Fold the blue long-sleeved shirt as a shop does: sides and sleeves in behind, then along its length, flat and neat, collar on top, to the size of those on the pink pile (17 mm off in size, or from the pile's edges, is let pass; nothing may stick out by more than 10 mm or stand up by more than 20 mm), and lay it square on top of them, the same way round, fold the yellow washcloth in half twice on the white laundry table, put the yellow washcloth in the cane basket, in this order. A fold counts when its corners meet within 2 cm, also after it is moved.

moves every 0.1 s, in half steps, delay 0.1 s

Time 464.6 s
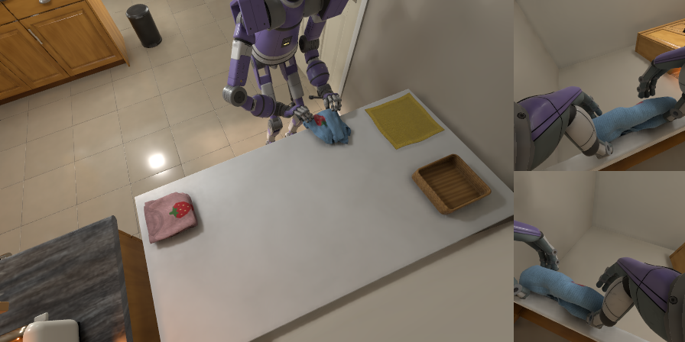C562 R539750452567519429508402481048t515514625i521578626m504577625r488578622e450719472 L568752465504520402492598519051t515488625i521420626m504423626r488422622e548736580

R500504503t500504500i500496500 Lt500496500i500505500
R500504500t500504500i500495500m500495500r500495500 Lt500496500i500505500m500505500r500505500
R500504500t500504500i500496500 L498502501t500496500i500506500
R500504500t500505500i500495500m500495500r500495500 Lt500495500i500506500m500505500r500505500
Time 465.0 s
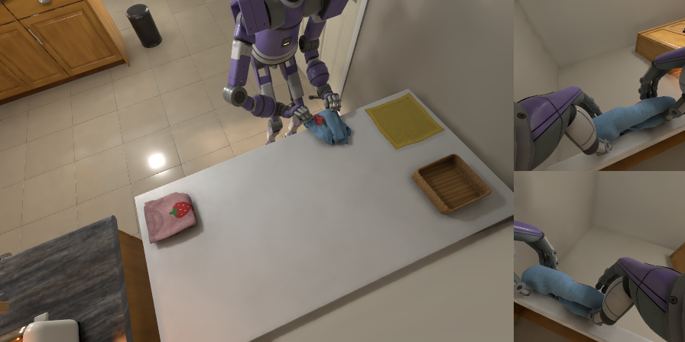C562 R539751453567519429508402481038t515519625i521572626m504572625r488572622e450719472 L568752465504520402492598519041t515483625i521425626m504428626r488427622e548736580

R498504501t500505500i500496500 L500504503t500495500i500506500
R498506501t500505500i500495500m500495500r500495500 L501506502t500495500i500507500m500505500r500505500
R500506503t500505500 L500506500t500495500
R501506502t500505500i500495500m500495500r500495500 L500506500t500495500i500506500m500505500r500505500
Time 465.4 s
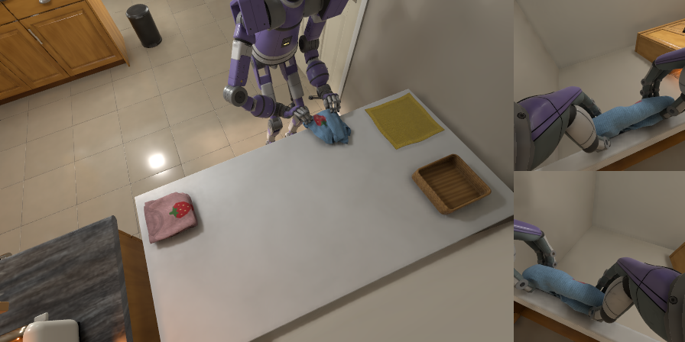C562 R538752453567519429508402481028t515524625i521567626m504567625r488567622e451720473 L568753465504520402492598519029t515478625i521433626m504433626r488433622e548736579

R500506500t500505500 L498506501t500495500
R498506501t500506500i500495500m500495500r500495500 L498506501t500494500i500505500m500505500r500505500
R498506501t500505500 L498506501t500494500
R500506500t500505500i500494500m500495500r500495500 L501506502t500494500i500505500m500506500r500505500
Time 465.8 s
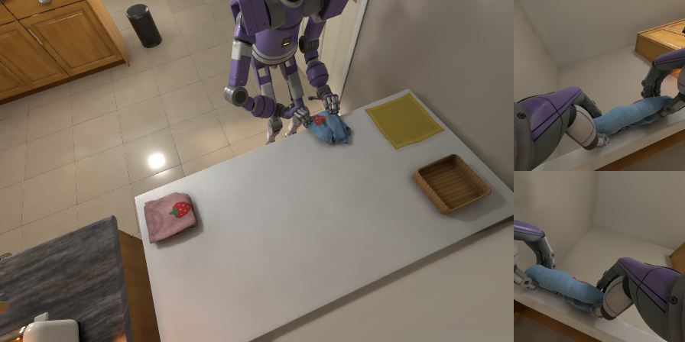C562 R538754453567519429508402482017t515530625i521562626m504562626r488562622e451720473 L567755466504520402492598519019t515472625i521438626m504438626r488438622e548736579

R500504500t500504499i500497499m500499499r500495500 L501506502t500494499i500504499
R500504500t501518494i500489496m500494498r500493500 L500506500t500494499i500506499m500506499r500505500
R500504500t503531487i499482493m500491496r500494500 Lt500494499
R500504500t504535483i499479491m500489496 L500502500
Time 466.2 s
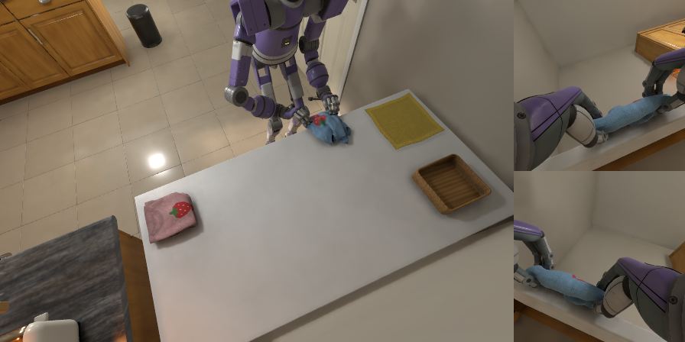C562 R538755453567519429508402481006t515538623i521559625m504558625r488555622e452721474 L567755466504520402492598519012t515468625i521441626m504441626r488443622e548736579

Rm500490496 Lt500494500
Ri498478490 Lt501489497i500508498m500505498r500504500
R501500502t503532483m501489495r500498500 L500502500t503475490i499516494m500510496r500506500
Rt503532483i496477490r500497500 Lt505463481i498524489m501515493r500506500
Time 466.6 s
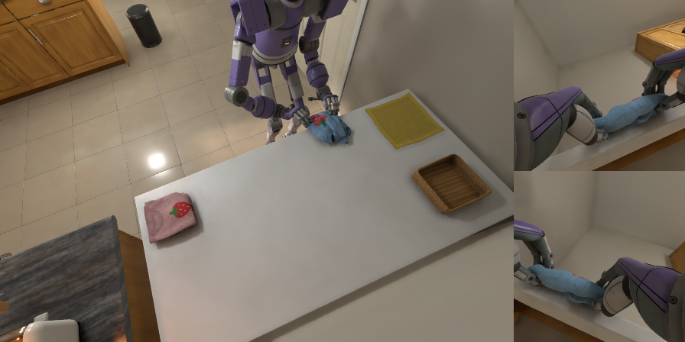C562 R538755453567519429508402482004t515539623i516559625m504557625r488553622e452721474 L567756466504519402492598519007t515464624i521442626m504441626r487447622e548736579

R500500500 Lt505464481i498524489m501515493
hold
Rt503533483i498477490m500489495
Lm500515493r500503499
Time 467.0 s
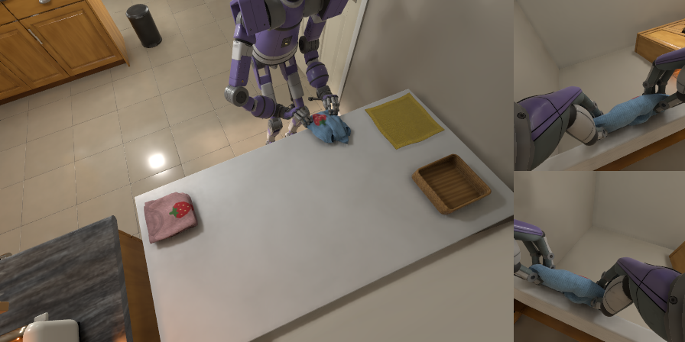C562 R538755453567519429508402481004t517539623i521559626m504556625r487552622e452721474 L567755466504519402492598519006t516463624i523442626m505442626r487448622e548736579

Li496525488
Ri500476489m501489495r500499499
Lt504465481
hold
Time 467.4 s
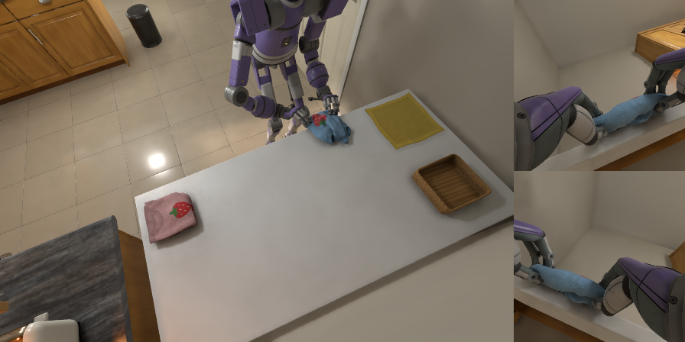C562 R538755453567519429508402482004t518539623i522559626m504556625r487551622e452721474 L567755466504519402492598519006t516463624i523443626m505442626r487449622e548736579

Rr500499500
Rt502534482
R500492500504500502500 L500494500504500502500
R499482498508500501500 L500484500507500502500e502496519
R499476498510500503500i498476489 L499476498510500503500e503494523
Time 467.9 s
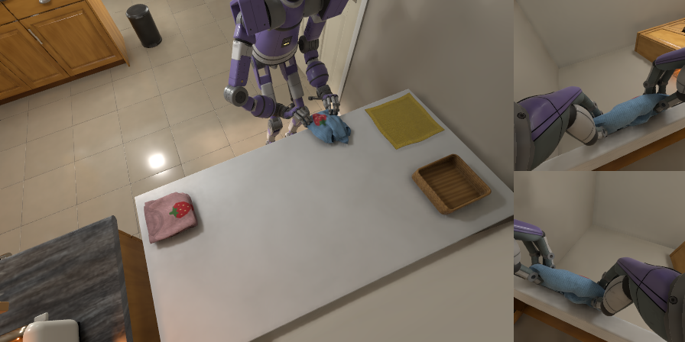C562 R538753453567523429509403477004t518539623i522559626m504556625r487551622e450720473 L567753466504523403491597522005t516463624i523442626m505443626r487450622e548735580

R500472497511500504500 L500470497511500504500e494492522
R500468497511500504500 L500466497511502504500e489490518
R502468499512502503500 L502466496512504506500e493492518
R500466497514506505500 L507464492514506505500e509496516
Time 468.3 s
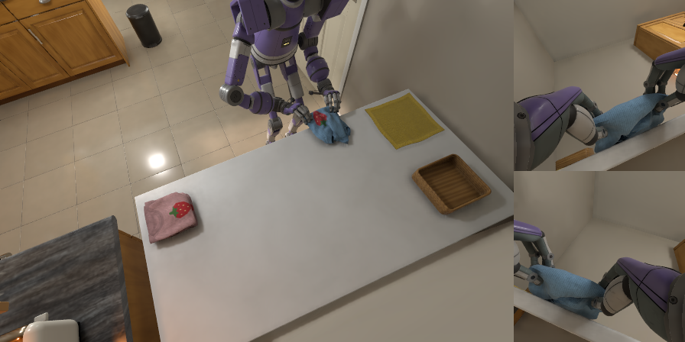C562 R538747453566530431512405470004t517539623i520559626m504556625r487551622e445715471 L567747465502531405488595530005t516463624i523443626m505443626r487451622e547734585

R502462496515510506500 L509462488514508505500t504464481e532500516
R505460494516512505500e494486489 L509460483515510506500e554502512
R507460492516512505500e499488488 L511458479516512505500e576504505
R504456489516512505500e497488490 L513456475516512505500i496525489m500514494r500501500e604502498
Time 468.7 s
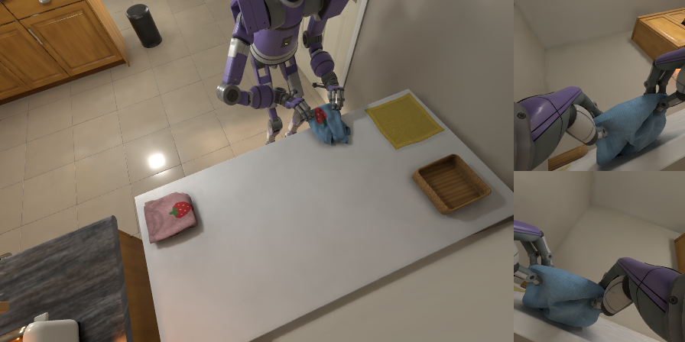C562 R539738451557543430513411456004t516539623i520558626m504556625r487551622e444712469 L570738461492543410487589544005t516463624i523443626m505443626r487451622e559734587

R504458489518512504500 L512458473518512507500e629496487
R506458488519512505500 L511456472519514505500e653482474
R509456486519514505500 L513456470521514504500t504462480i496526488m501514493r500501500e673462456
R511456484520514503500 L515456466521514504500e678440437
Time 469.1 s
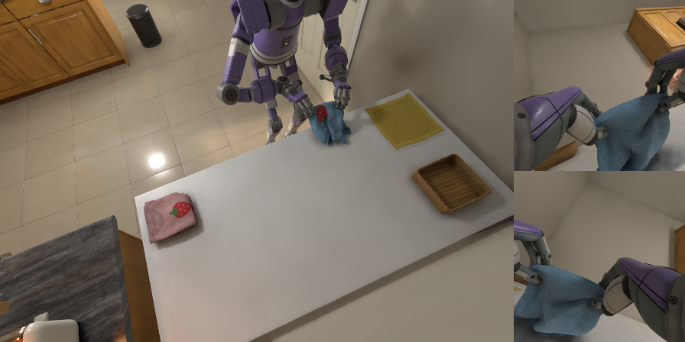C562 R540729448549555432511419442004t516539624i520558626m504556625r487551622e445711466 L571729455481555419489581558005t516464624i522444626m502445626r487452622e591730581

R511458482521514501500 L516458465521514504500r500501500e666420424
R510460480520514503500 L516462465520514503500m503513494e636410421
R511462482520514503500m500489495 L513462465520514503500i497526488e613400421
R509464483518512504500 L510464467518514501500e595392423
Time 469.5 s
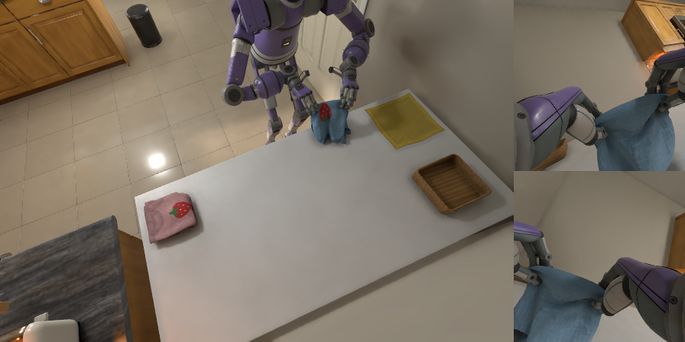C562 R542721445542565436506428431004t516538624i520558626m504556625r487551622e451710463 L574722448473565429493573568005t516465625i522444626m503446626r487453622e621712565

R509472486514508502500i500476490 L511472474516510501500t504460480e573392434
R508478487513508500500m501489495r500499500 L507476477513508500500e556396442
R508478487510508500500 L507476477513508500500m502513494e543398444
R506476485510506500500t504536481i500476489m501488495r500498500 L510476477513508500500e533394447
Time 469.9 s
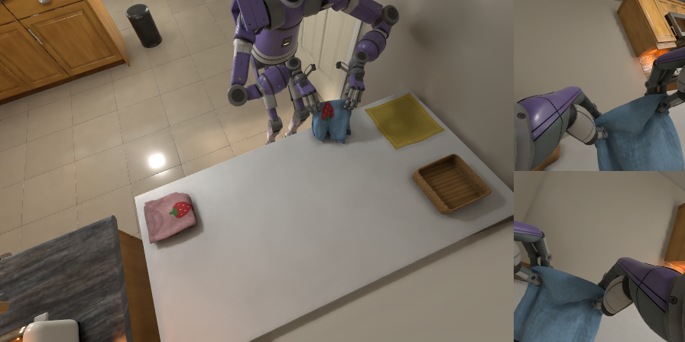C562 R544716442537571441502435424004t516538624i520557626m503555625r487551622e456709460 L576716443469571438497565576005t516465625i521445627m504446626r487453622e635689551

R508478484510506500500 L509478478510508500500m501513493e521398451
R508478484512506499500 L507478477512508499500t504459479e513402455
R509476483513508500500i500475489 L508476474514508499500e504394449
R511470482516508501500 L511470469517508499500e496384448
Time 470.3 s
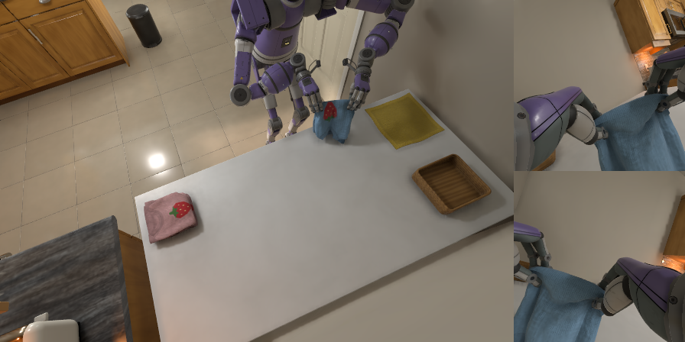C562 R546710438533577446498444418003t515537624i520556626m502554625r487550622e461707458 L578711437464577447501557582004t516466625i521445626m505447626r487453622e638667541

R509468483516508501500t505537481 L514466472516508498500e487392457
R508468484513508500500r500498499 L512466476513508498500e485408467
R509466486512506499500t505538480m502488494e521492491 L509464478512506499500e481424472
R508468487509504498500e523488490 L507470480512504499500e481442479
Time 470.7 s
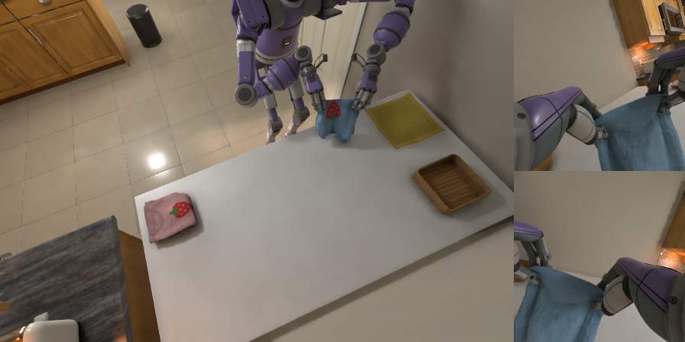C562 R547705435531582452494451413003t515537624i520556626m503554625r487549622e468705455 L580705433462581456506550587004t516466625i521445626m505447625r487453622e634648533

R506468488507504500500 L505468481509504498500e481448482
R504472489507504500500 L505472486509504498500
R511466494506502498500e539524515 L504470489506504498500
R508472497504502499500e559570551 L503474490506504498500
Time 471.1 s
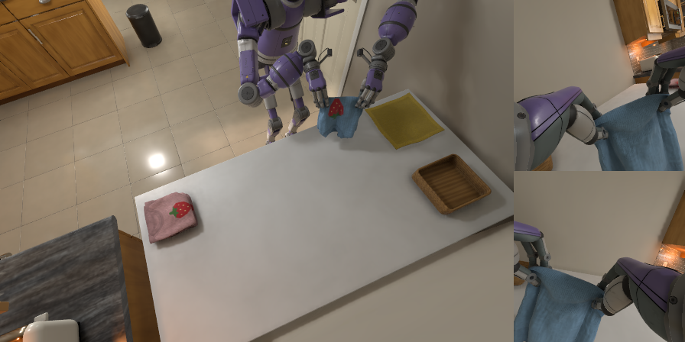C562 R549697433531584456492456410003t515537624i520556626m503554625r487549622e474705455 L581698430462584462509544589004t516466625i521445626m505447625r487453622e631638530

R498488494506504501500e547566552 L502482493504502499500
R494498495503504500500t505539480e521530527 L500492497503500500500
hold
hold
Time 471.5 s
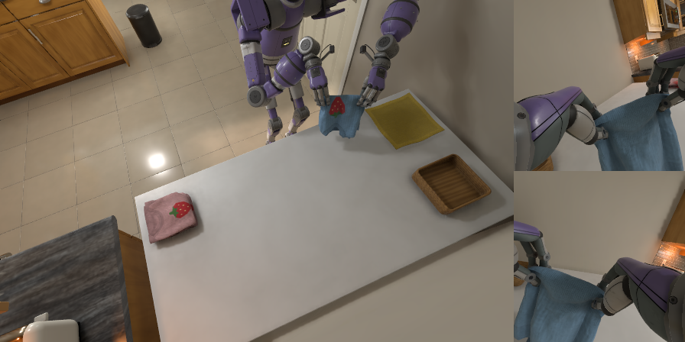C562 R549696432530585457490458410003t515537624i520556626m503554625r487549622e480713462 L581696429462585464510542590004t516466625i521445626m505447625r487453622e629635529

Ri499475488
hold
hold
hold
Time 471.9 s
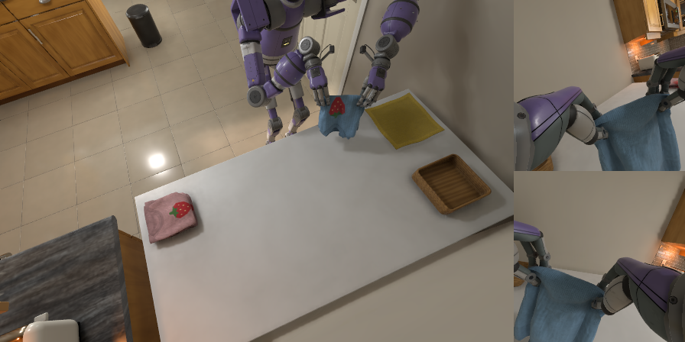C562 R549696432530585457490458410003t516537625i521556626m503554625r487549622e480713462 L581696429462585464509542590004t516466625i521445626m505447625r487453622e630635529

hold
hold
hold
hold
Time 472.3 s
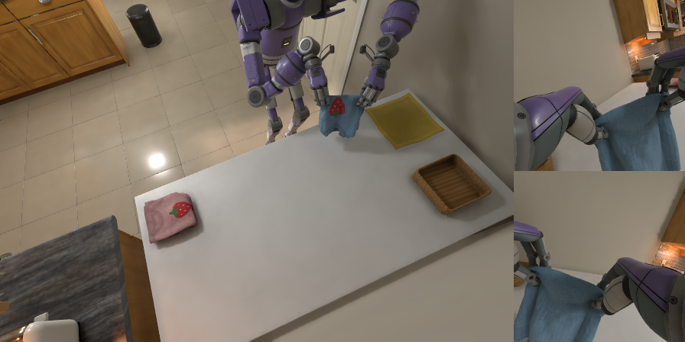C562 R549696432530585457490458410003t516537625i521556626m503554625r487549622e480713462 L581696429462585464509542590004t516466625i521445626m505447625r487453622e630635529

hold
hold
hold
hold
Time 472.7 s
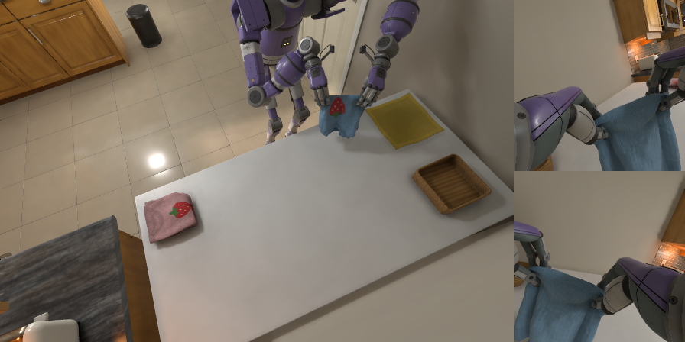C562 R549696432530585457490458410003t516537625i521557626m503554625r487549622e480713462 L581696429462585464509542590004t516466625i521445626m505447625r487453622e630635529

hold
hold
hold
hold
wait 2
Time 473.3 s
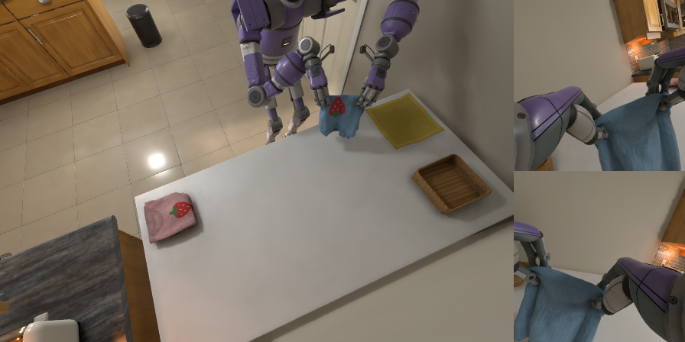C562 R549696432530585457490458410003t516537625i521557626m503554625r487549622e480713462 L581696429462585464509542590004t516466625i521445626m505447625r487453622e630635529

hold
hold
hold
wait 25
R507500482498496501500 L508500487500496500500
